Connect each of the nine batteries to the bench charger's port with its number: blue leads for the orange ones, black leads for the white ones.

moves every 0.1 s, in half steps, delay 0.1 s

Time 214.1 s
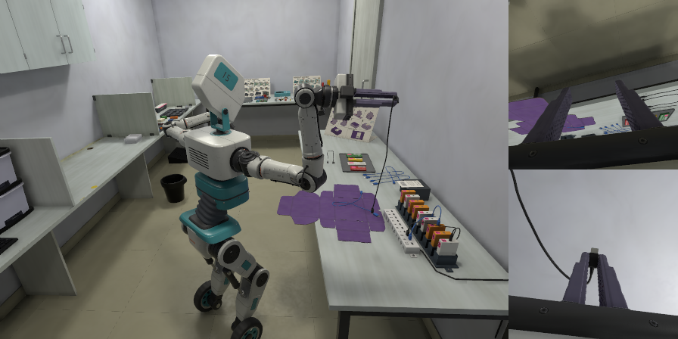C524 R601552473599509493511418557015e542620487 L467668711556582486524500597070e360626694

hold
hold
hold
hold
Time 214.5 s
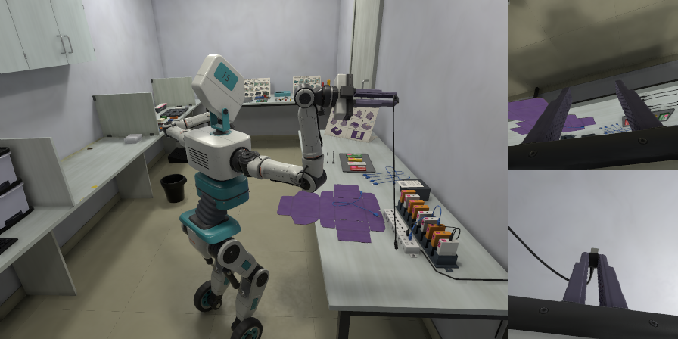C524 R600552473599509493511418557015e542620487 L467668711556582486524500597070e360626694

hold
hold
hold
R505512504497500502500
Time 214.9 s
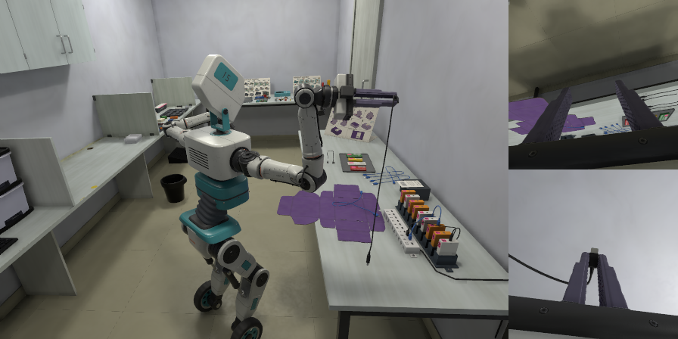C524 R600552473599509493511418557015e542620487 L467668711556582486524500597070e360626694

R510528510493500504500e420530428
R517550518490498506500
R526574525487496510500
R535598533482494513500
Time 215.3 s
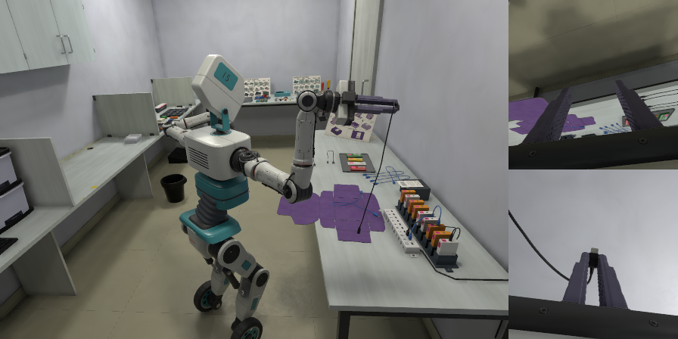C524 R603560476599512492514423562015e528625476 L467667711556582486524500597070e360626694

R540616537478494517500e430538471
R541622539478494517500e442532480
R542622541478494517500e455526486
R541620539476492518500e465518490
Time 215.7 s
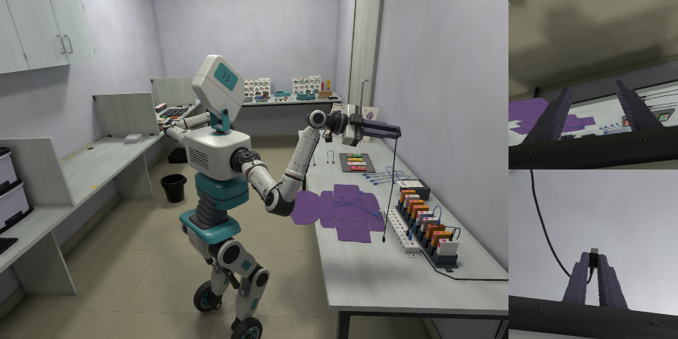C524 R612585484597521493520436574015e512632469 L467668711556582486524500597070e360627694

R541618539476492518500e473508493
R539618540478492517500e485502497
R539618540478492517500e492498498
R539618540478492517500e499492498
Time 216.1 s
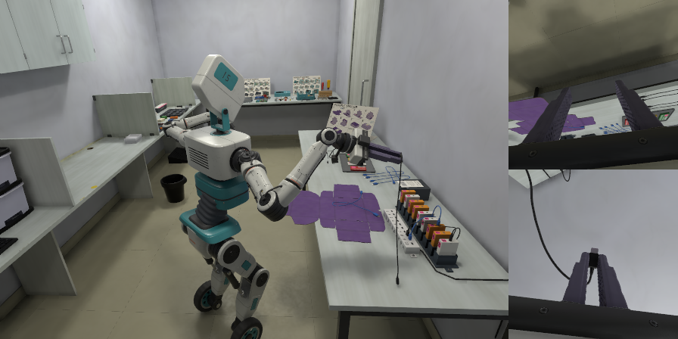C524 R621611493594532493522453585015e506635467 L467667711556582486524500597070e360626694

R540618537478492517500e510490501
R541616539479490516500e518488503
R539618540479488516500e524486505
R538618538479488516500e535484510
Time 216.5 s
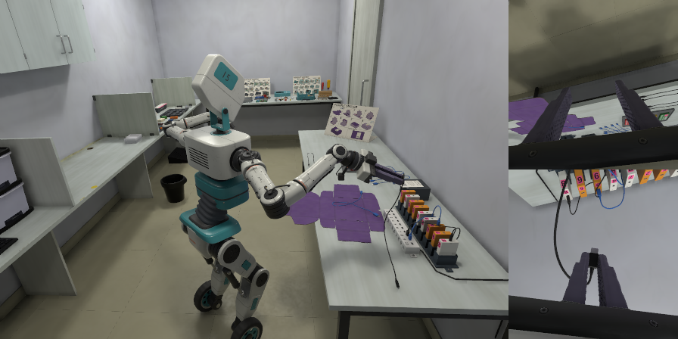C524 R630637501590543493521471593015e508632468 L467668711556582486524500597070e360626694

R538616538479488516500e546486515
R539616540479488516500e553492520
R539616540481488515500
R541616539483490514500
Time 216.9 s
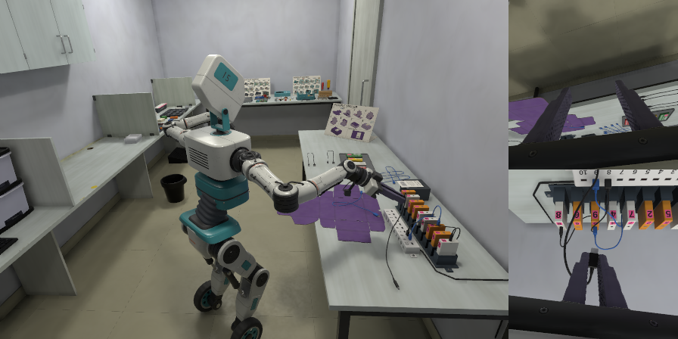C524 R639663510585552493515489598015e518630471 L467667711556582486524500597070e360627694

R542612541485490513500
R539600540489492509500
R535586533496496505500
R526560525
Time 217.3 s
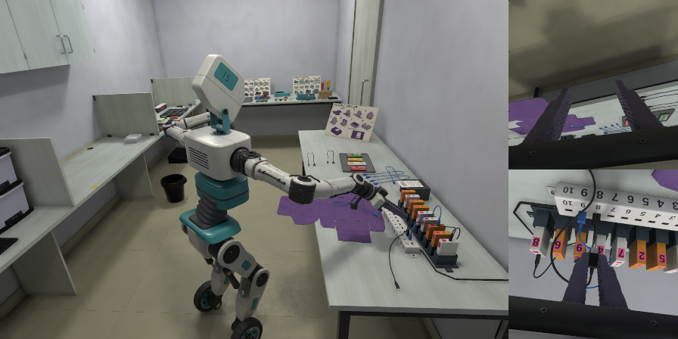C524 R647687519581558493509500600015e533628479 L467668711556582486524500597070e360626694

R516536516500500500500
R507518508
hold
hold
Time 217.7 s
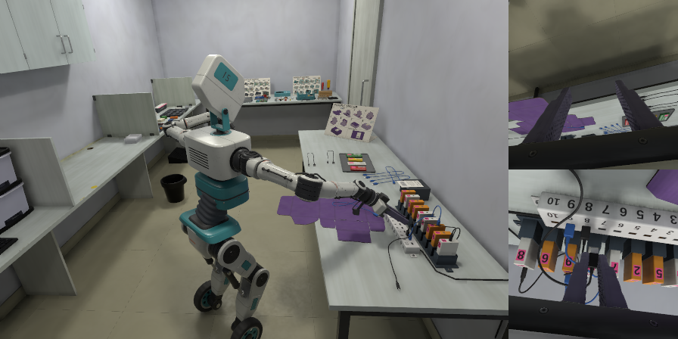C524 R650694522581559493508500600015e539628484 L467668711556582486524500597070e360626694

hold
hold
hold
R501498502
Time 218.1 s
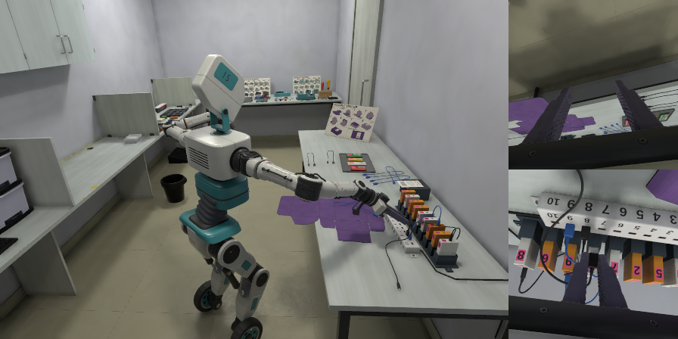C524 R650694522581559493508500600015e539628484 L467668711556582486524500597070e360626694

hold
hold
hold
hold
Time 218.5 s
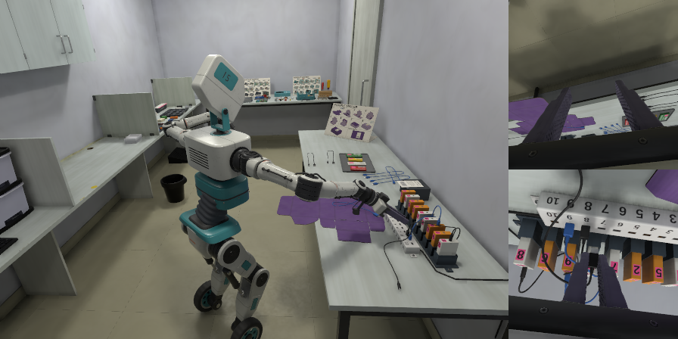C524 R651694522581559493508500600015e539628484 L467668711556582486524500597070e360626694

hold
hold
hold
hold
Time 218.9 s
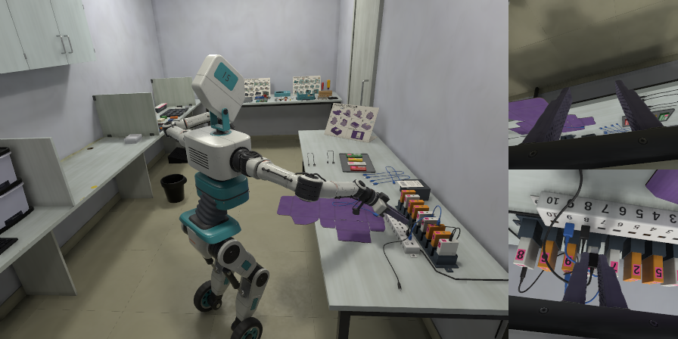C524 R651694522581559493508500600015e539628484 L467668711556582486524500597070e360626694

hold
hold
hold
hold
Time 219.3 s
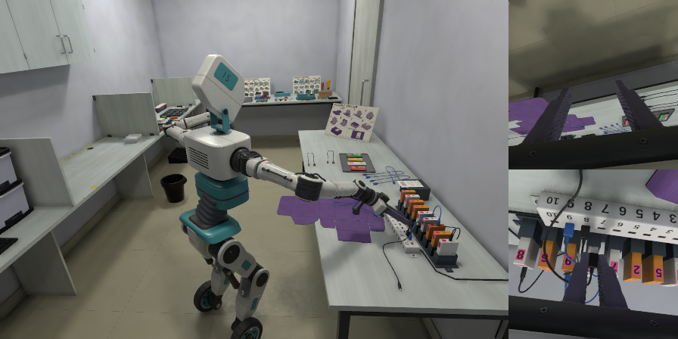C524 R651694522581559493508500600015e539628484 L467668711556582486524500597070e360626694

hold
hold
hold
hold
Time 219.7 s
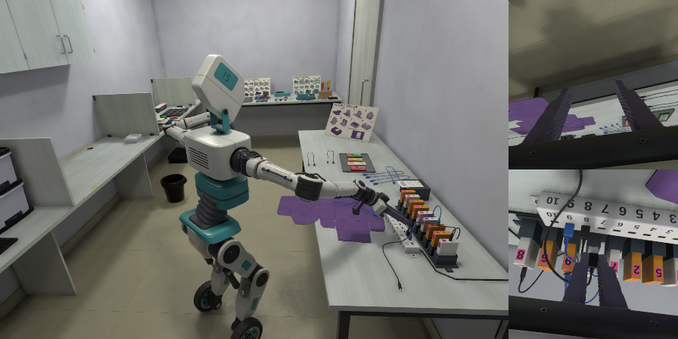C524 R651694522581559493508500600015e539628484 L467668711556582486524500597070e360626694

hold
hold
hold
hold
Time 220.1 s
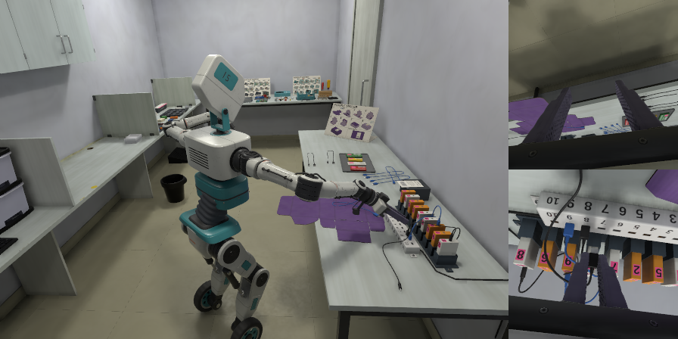C524 R651694522581559493508500600015e539628484 L467668711556582486524500597070e360626694

hold
R501508502
R505516504
R507526508
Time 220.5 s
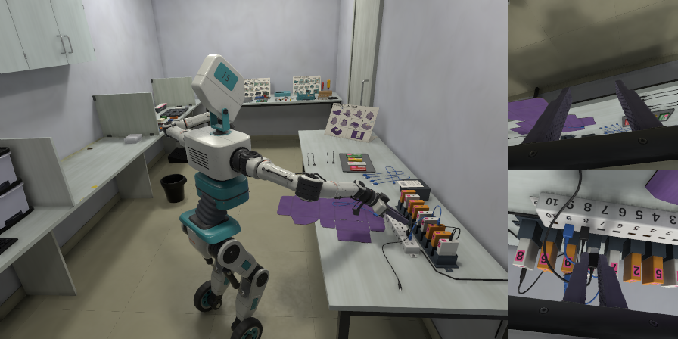C524 R651695522581559493508500600015e539628484 L467668711556582486524500597070e360626694

R505532509498500501500
R504530507
R503526505
R501518502
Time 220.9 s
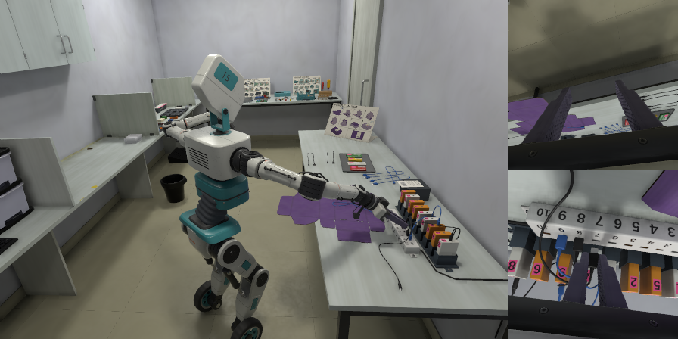C524 R652701524581559493508501600015e543629488 L467668711556582486524500597070e360626694

R501512502
R500510500
R499510498
R499514498
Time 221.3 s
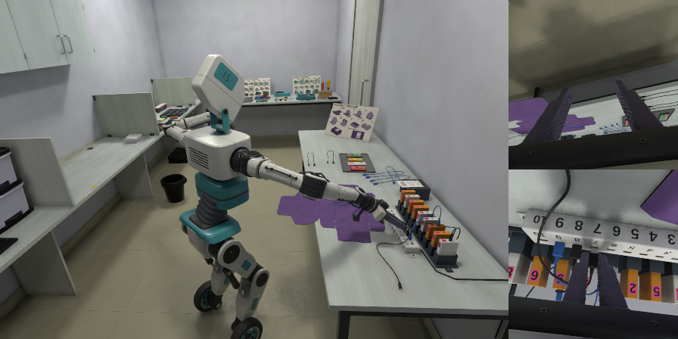C524 R652704524581559493508500600015e544630489 L467668711556582486524500597070e360626694

R499520498
R499528498
R499536498
R499538498500498504500
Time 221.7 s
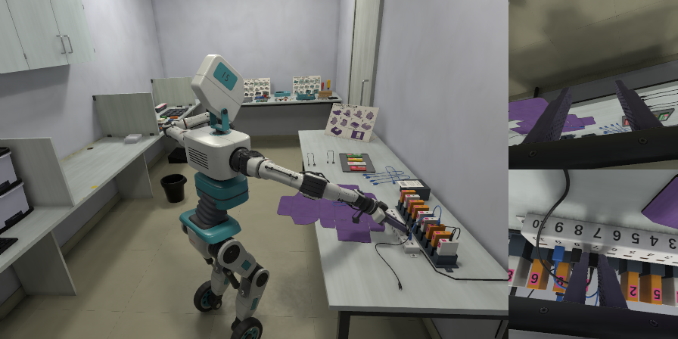C524 R652706524582557493508500600015e545630490 L466668711556581486524500597070e360626694

R499530498
R499522498
R499510498
R499500498
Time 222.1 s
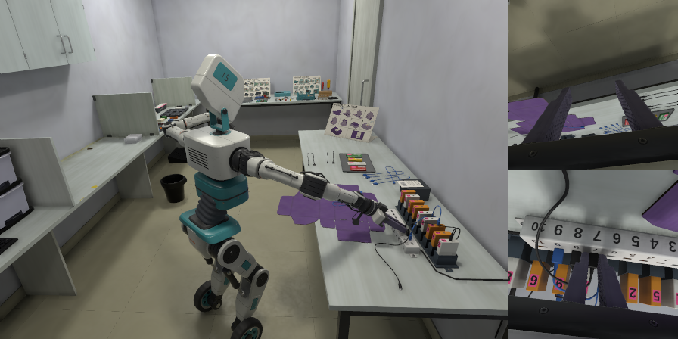C524 R652706524582557494508500600015e545630490 L467668711556582486524500597070e360626694

R499494498
R500492500
hold
hold
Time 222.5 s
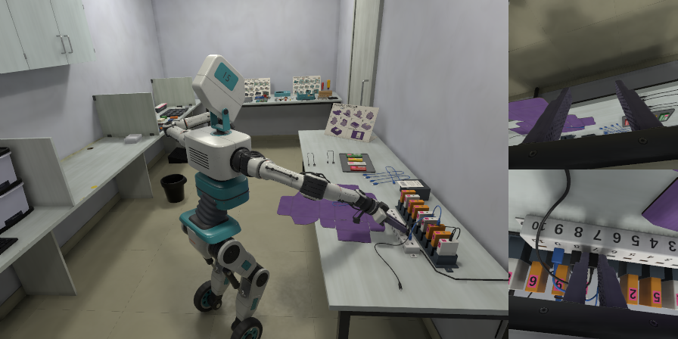C524 R652706524580559494507500600015e544630489 L467668711556582486524500597070e360627694

R498498501500500500500
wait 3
R500500500
hold
hold
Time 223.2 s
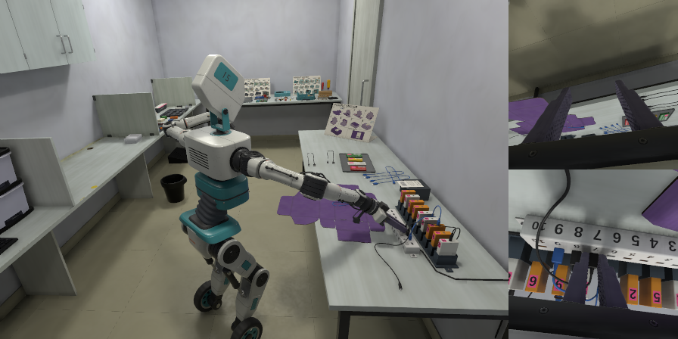C524 R652706524580559494507500600015e544630490 L467667711556582486524500597070e360626694

hold
R500496500500500500510
R500494500499500498503
hold
R498496501500500500500
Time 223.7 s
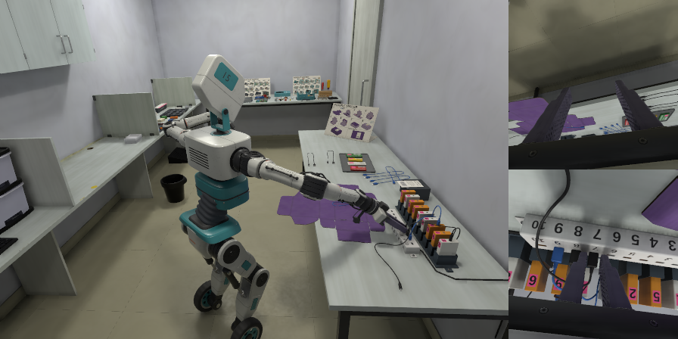C524 R652706524581559494507500600025e544630490 L467668711556582486524500597070e360626694

R492494498
R484488500500500500497
R472476504
R465466504
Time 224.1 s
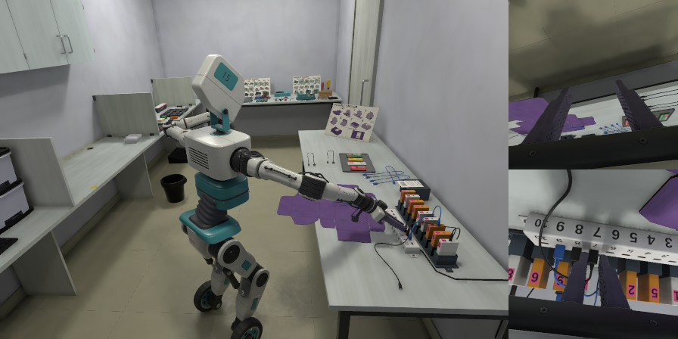C524 R650704524580559494507500600018e543630488 L467668711556582486524500597070e360626694

R458460508505504501500
R457458513513508502500
R461464520528514505500
R467470531543522507500
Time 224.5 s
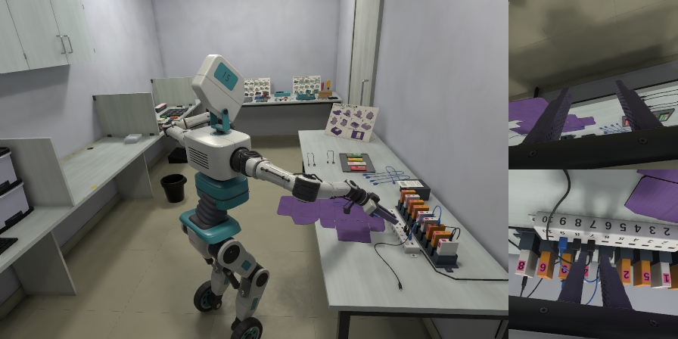C524 R641695526579560495512493599022e537628482 L467668711556582486524500597070e360626694

R472478539556532509500
R476486543564538512540
R478488547568542514500
R476488546569544516500
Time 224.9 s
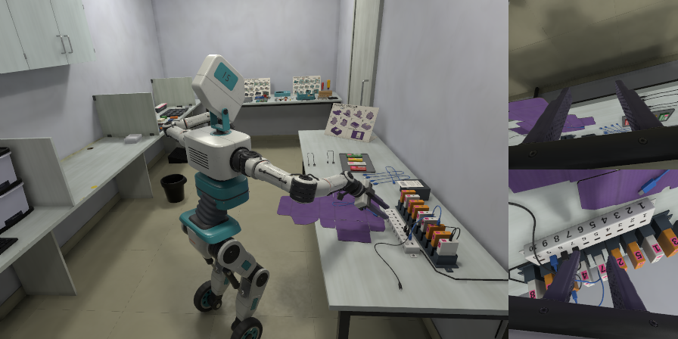C524 R635690535574567504537454581054e534627480 L467668711556582486524500597070e360626694

R474486547568546519500
R473486545566546522500
R471488546562546524500
R470488545561548525500
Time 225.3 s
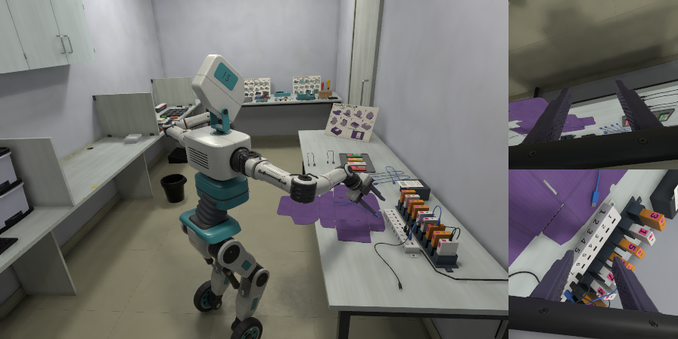C524 R628687546565574516570433525062e534627480 L467668711556582486524500597070e360626694

R469488543560550528500
R468486544558550529500
R467486542556552533500
R464488541552552535500e505506504
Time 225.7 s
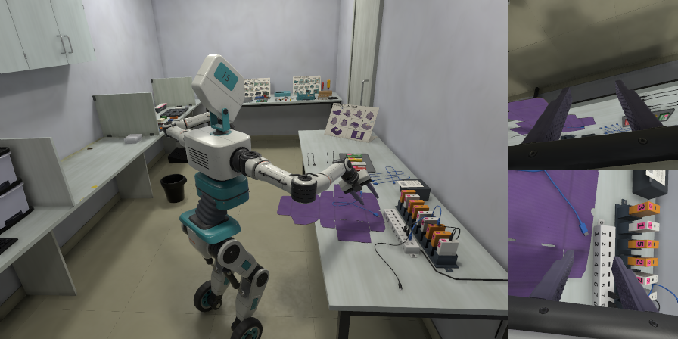C524 R621684555557578525582448474062e534627480 L467668711556582486524500597070e360626694

R464486541550554536500e505506504
R463486540550554538500e505502504
R462486538546556540500e506498506
R461486536543556542500e507498505
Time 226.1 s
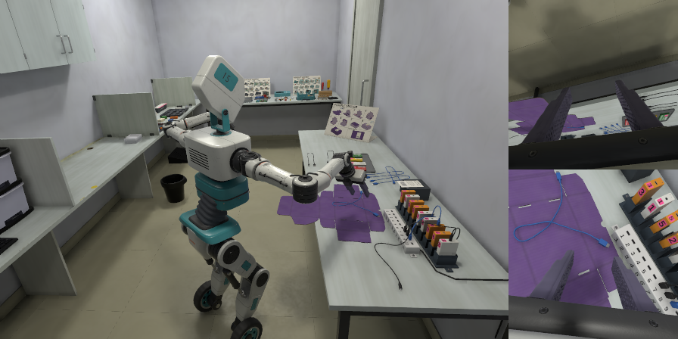C524 R612681564545582535566495425062e536628481 L467667711556582486524500597070e360627694

R459486537541556543500e507498505
R459486537539556544500e507498505
R457486534537558548500e508498507
R454484533533558550500e508498507
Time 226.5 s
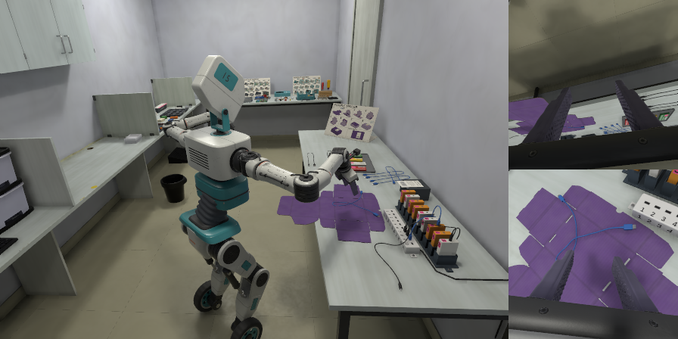C524 R604678571535584542530532410062e537627482 L467667711556582486524500597070e360627694

R454486533529558550500
R456486532527558551500
R455484530526558554500
R454484529522558554500
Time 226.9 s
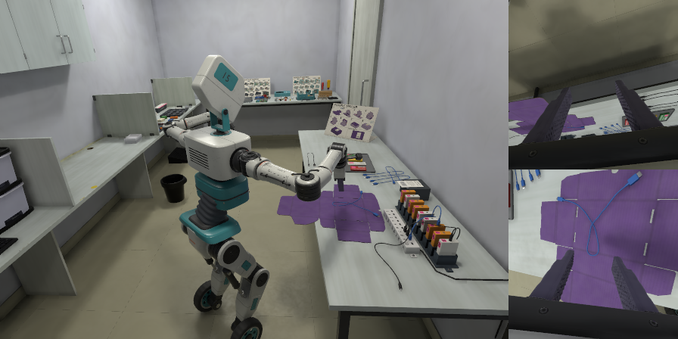C524 R594675579521585548473552419062e539627484 L467668711556582486524500597070e360627694

R453486527518558556500
R452486525517558557500
R451484523512558558500
R453484522509556557500
